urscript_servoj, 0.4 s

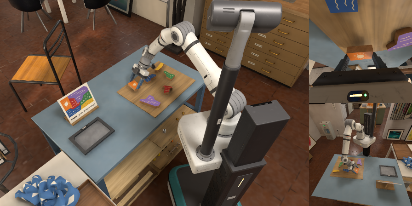R joints -26 54 87 47 50 -125, 553 380 71, -25 50 -83, -90 -44 0, 70. Torso joints 545. Base. Camera -584 514 1138, 65 -15 -74, -23 -97 0
servoj([-0.4544, 0.9451, 1.5112, 0.8192, 0.8751, -2.1759])
rq_move(93)
set_torso([0.545])
set_base([0.000, 0.000, 0.0000])

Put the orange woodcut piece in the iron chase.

servoj([-0.6051, 0.8783, 1.5827, 0.8662, 0.8186, -2.1166])
rq_move(116)
set_base([0.000, 0.000, 0.0002])
